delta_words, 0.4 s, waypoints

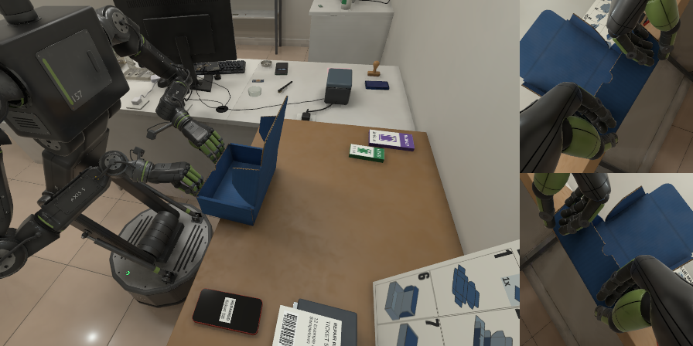R -221 574 493, 48 87 -15, 87 -43 25, 6, tips 15 36 125, 21 57 126, 4 57 126, -12 58 122, -28 60 109. L -184 570 626, 47 87 -15, -57 43 70, 5, tips 15 -37 125, 21 -56 125, 4 -57 125, -13 -57 122, -28 -59 109. Base. Camera 609, -4 72 69, 100 6 0

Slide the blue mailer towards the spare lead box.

R right 3 up 1 near 1 tipaway 0 open 1t500501499i500501500m500500500r500500500 L right 4 near 1 tipaway 0 close 1t501501500i500500500m500500500 B500500501
